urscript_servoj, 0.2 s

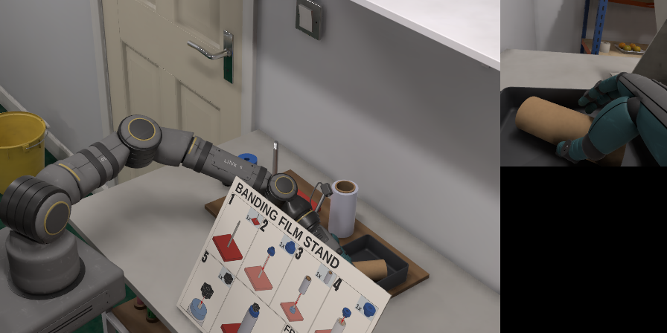R joints -11 83 -64 73 9 30 129, 537 -387 905, 45 -48 -75, -60 -79 15, 51, tips 12 7 104, 17 72 105, 3 70 106. Torso joints 589. Camera -574 -1113 2050, 61 56 -57, 68 -73 2
servoj([-0.1897, 1.4399, -1.1244, 1.2723, 0.1505, 0.5319, 2.2527])
rq_move(94)
set_thumb([0.012, 0.007, 0.104])
set_index([0.017, 0.072, 0.105])
set_middle([0.003, 0.070, 0.106])
set_torso([0.589])

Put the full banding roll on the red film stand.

servoj([-0.1672, 1.2002, -1.0620, 1.3517, 0.1013, 0.4999, 1.9944])
rq_move(13)
set_thumb([0.012, -0.006, 0.104])
set_index([0.017, 0.084, 0.105])
set_middle([0.003, 0.084, 0.106])
